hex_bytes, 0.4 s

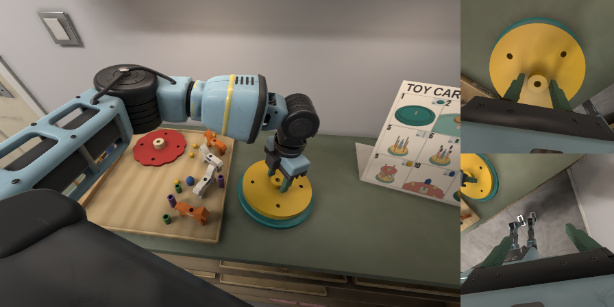R 303 124 5, 0 100 0, 92 0 -39, 110. L 131 421 305, 0 100 0, 40 0 -92, 50. Base. Head 23 46. Camera 488, 0 72 70, 100 0 0

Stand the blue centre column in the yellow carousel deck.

80080080080080080000060A67462E7FF8007C698C800800800800800
